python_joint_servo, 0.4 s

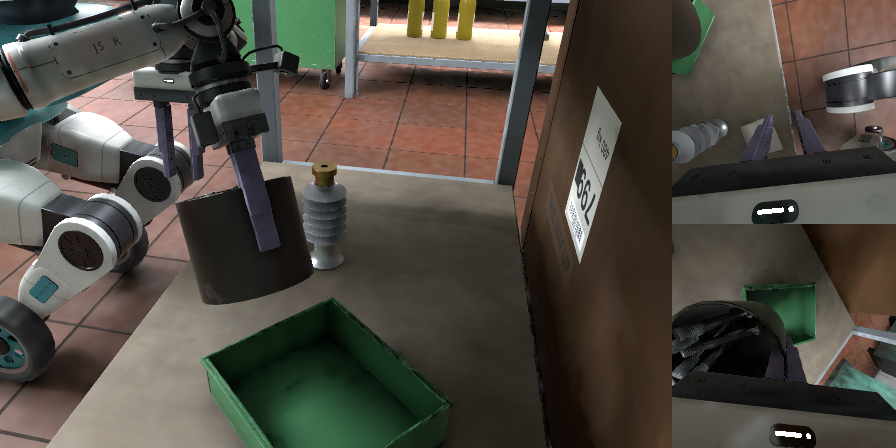R joints 57 47 -55 97 41 -98 2, 565 -357 226, 33 -32 -89, 49 -74 45, 3. L joints 48 -1 -68 101 49 -104 172, 331 -104 169, 1 -17 -98, -100 3 -2, 40. Torso joints 12. Camera 755 -867 580, -17 83 -53, 98 21 1
right.servo_j([0.992, 0.813, -0.959, 1.692, 0.718, -1.710, 0.030])
right.gripper.move(0.003)
left.servo_j([0.832, -0.015, -1.190, 1.766, 0.848, -1.815, 3.009])
left.gripper.move(0.040)
torso.move(0.012)

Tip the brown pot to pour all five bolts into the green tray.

right.servo_j([1.027, 0.822, -1.026, 1.592, 0.486, -1.522, -0.049])
right.gripper.move(0.000)
left.servo_j([0.832, -0.014, -1.190, 1.770, 0.848, -1.816, 3.011])
